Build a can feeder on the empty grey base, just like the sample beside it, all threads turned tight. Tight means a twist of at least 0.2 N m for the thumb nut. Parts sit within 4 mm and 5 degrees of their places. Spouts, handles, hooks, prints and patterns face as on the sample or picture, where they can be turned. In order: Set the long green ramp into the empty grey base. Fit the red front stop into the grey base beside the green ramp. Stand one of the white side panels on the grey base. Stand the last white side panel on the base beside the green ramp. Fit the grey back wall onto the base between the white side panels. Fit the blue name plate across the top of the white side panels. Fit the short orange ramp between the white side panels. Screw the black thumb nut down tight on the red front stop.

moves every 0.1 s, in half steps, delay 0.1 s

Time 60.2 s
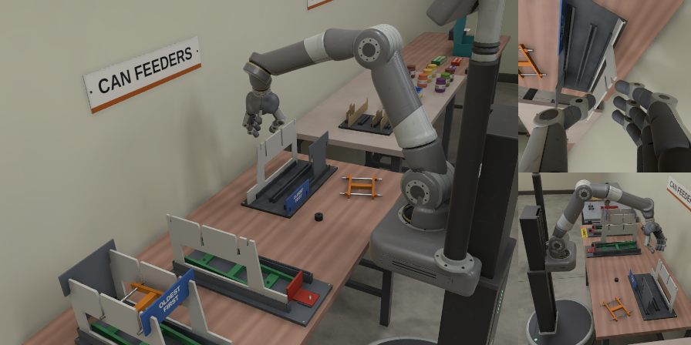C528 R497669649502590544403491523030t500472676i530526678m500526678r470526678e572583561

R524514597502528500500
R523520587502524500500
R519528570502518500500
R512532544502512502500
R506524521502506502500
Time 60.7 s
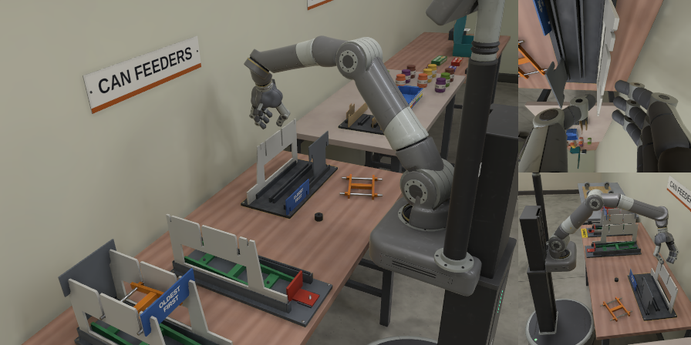C528 R504674674513590543412490546030t500472676i530526678m500526678r470526678e564594575

R501512508502502500500
hold
hold
hold
hold
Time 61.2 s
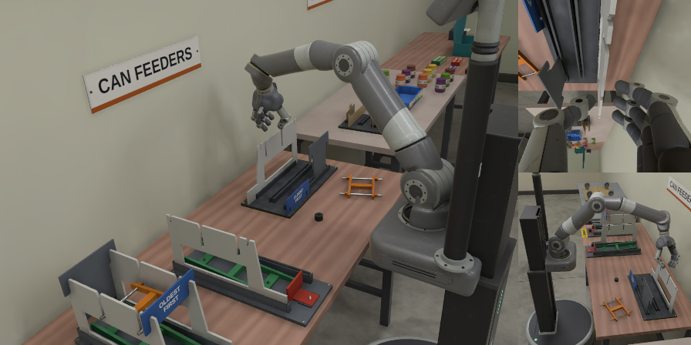C528 R505677677514589543413490549030t500472676i530526678m500526678r470526678e562596578

hold
R498504500t500505500i500496500m500495500r500496500
R498510500
R496522499t500505500i500496500m500495500r500496500
R496536499t500505500i500496500m500495500r500496500
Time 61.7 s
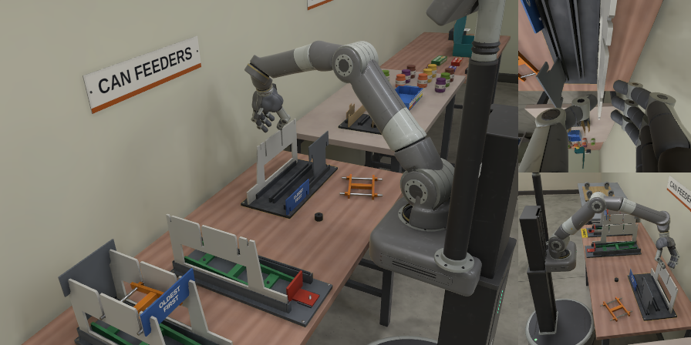C528 R504679677514589543413490549023t500476676i530522678m500522678r470523678e562597578

R498548500t500505500i500496500m500495500r500496500
R500554500t500505500i500496500m500495500r500496500
R500550500t500505500i500496500m500495500r500496500
R500542500t500505500i500496500m500495500r500496500
R500526500t500505500i500496500m500495500r500496500
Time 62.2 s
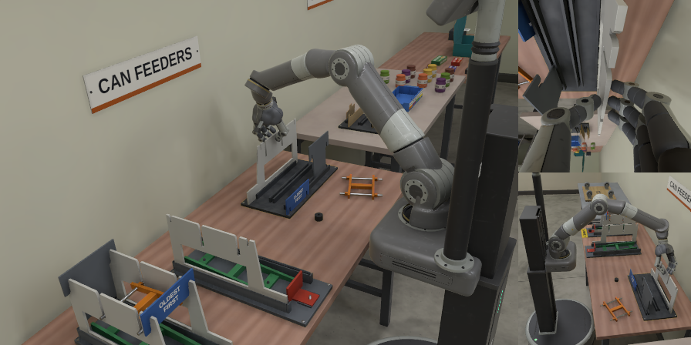C528 R504692677514589543413490549009t500483676i530517678m500515678r470517678e560599580

R502514500t500505500i500496500m500495500r500496500
Rt500499500i500496500m500499500r500496500
Ri500495500r500496500
R500502500t500499500i500495500r500495500
Ri500501500r500495500
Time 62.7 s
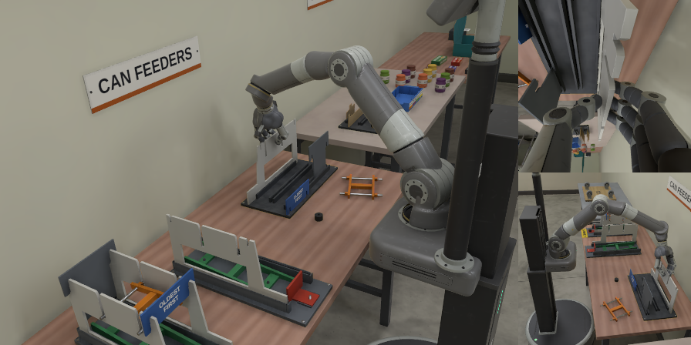C528 R504695677514589543413490549005t500484676i530511678m500512678r470512678e559600580

Rt500506498i500497499m500496499r500498499
Rt500518492i500491496m500490496r500493496
R500500500t500528485i500485493m500485493r500487493
R500496500t500529484i500484493m500485493r500485493
R500486500m500484493
R499466496500498500500
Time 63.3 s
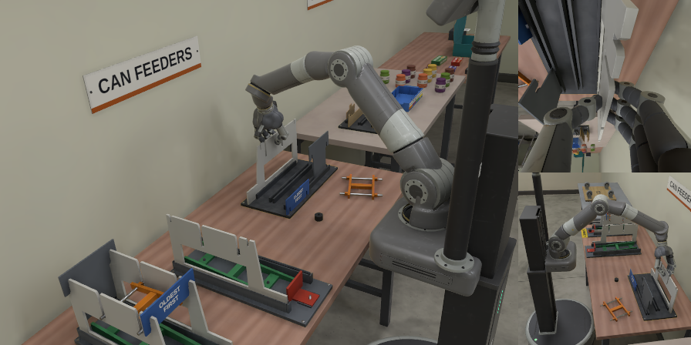C528 R504695677514589543413490549000t500486675i530510678m500510678r470510677e559600580

R498446488500496500500r500485493
R494436469500490500500
R488438449500484500500
R484456428500476500500
R483474412498470500500
